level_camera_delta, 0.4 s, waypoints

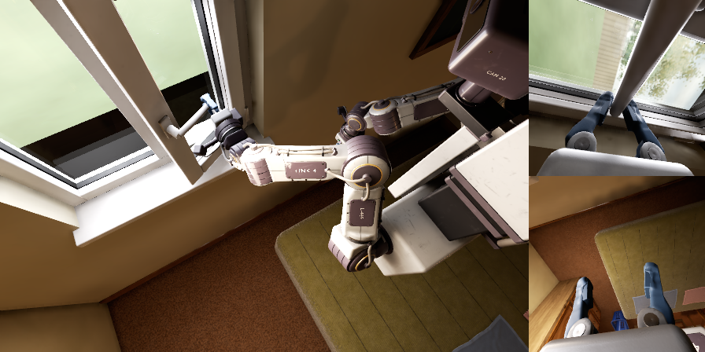R 260 772 424, 0 100 0, 87 0 49, 72. L -142 546 431, -56 1 83, 0 -100 1, 10. Base. Camera 2161, 0 92 39, 100 0 0

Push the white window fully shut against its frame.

R499500500 L457499528501532500490 B500500500
